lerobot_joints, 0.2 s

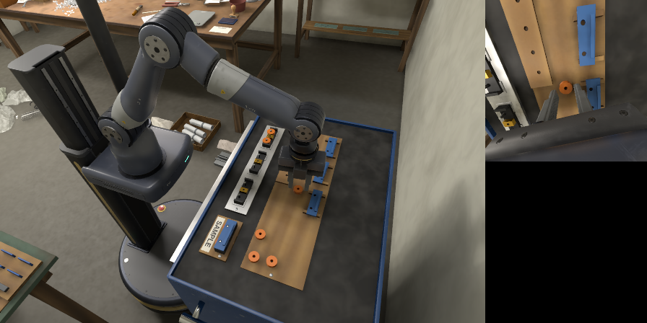R joints -3 45 68 0 68 85, 595 24 31, 0 0 -100, 99 13 0, 32. Torso joints 541. Base. Camera 679 -470 678, -30 60 -74, 92 38 -7
{"j1.pos": -2.5, "j2.pos": 44.9, "j3.pos": 67.6, "j4.pos": 0.1, "j5.pos": 67.6, "j6.pos": 84.9, "grip.pos": 29, "t1.pos": 541.0, "forward.pos": 0.0, "left.pos": 0.0, "turn_left.pos": 0.0}

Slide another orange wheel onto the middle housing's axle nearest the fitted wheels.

{"j1.pos": -2.7, "j2.pos": 45.3, "j3.pos": 68.8, "j4.pos": -0.1, "j5.pos": 65.5, "j6.pos": 84.7, "grip.pos": 29, "t1.pos": 541.0, "forward.pos": 0.0, "left.pos": 0.0, "turn_left.pos": 0.0}
